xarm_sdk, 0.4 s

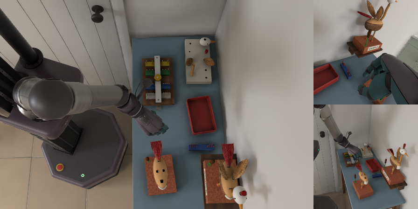R 496 90 1035, 32 22 -92, 82 -55 16, 12, tips 15 26 124, 16 63 125, 6 44 74, -10 40 66, -21 39 59. Base. Camera 569 -197 2178, -10 29 -95, 95 32 0
arm.set_servo_cartesian([495.7, 89.8, 1034.5, 170.2, -20.9, 60.0])
arm.set_gripper_position(105)
arm.move_thumb(15.1, 26.4, 124.2)
arm.move_index(15.7, 63.0, 125.1)
arm.move_middle(6.3, 43.5, 74.1)
arm.move_ring(-9.9, 40.4, 65.8)
arm.move_little(-21.1, 39.2, 59.3)
base.move(0.0, 0.0, 0.0)

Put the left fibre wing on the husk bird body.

arm.set_servo_cartesian([493.7, 150.6, 1034.3, 179.9, -24.3, 37.8])
arm.set_gripper_position(49)
arm.move_thumb(15.0, 33.5, 122.6)
arm.move_index(15.5, 58.1, 123.5)
arm.move_middle(6.3, 43.5, 72.6)
arm.move_ring(-9.8, 40.6, 64.7)
arm.move_little(-21.0, 39.4, 57.8)
